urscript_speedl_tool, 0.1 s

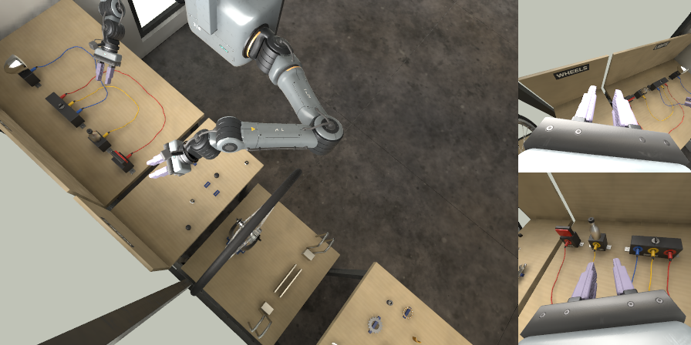R -529 1248 756, -28 58 -77, -94 0 35, 32. L -217 960 279, -79 57 -20, -25 0 97, 32. Base. Camera 1458, 11 95 28, 99 -11 0

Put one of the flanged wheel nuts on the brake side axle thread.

speedl(in_tool([0.000, 0.000, 0.000, 0.00, 0.00, 0.00]), a=5) # right
rq_move(169) # right
speedl(in_tool([-0.164, -0.012, 0.086, 0.00, -0.44, -0.01]), a=5) # left
rq_move(169) # left
set_base([0.000, 0.000, 0.00])
